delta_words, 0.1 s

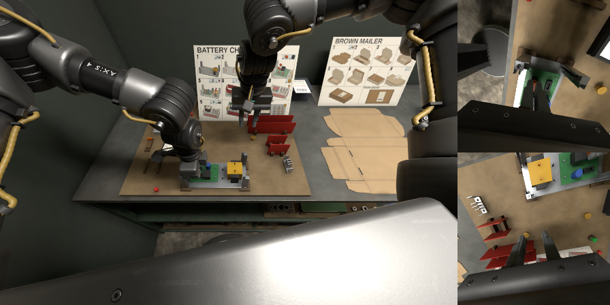R 64 376 387, 0 100 0, -100 0 -1, 33. L -109 480 250, 0 100 0, -1 0 100, 5. Base. Head -11 55. Camera 544, 0 82 57, 100 0 0

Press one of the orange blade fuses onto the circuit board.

R down 1 away 1 L left 1 down 10 tipaway 0 close 5 B500500500
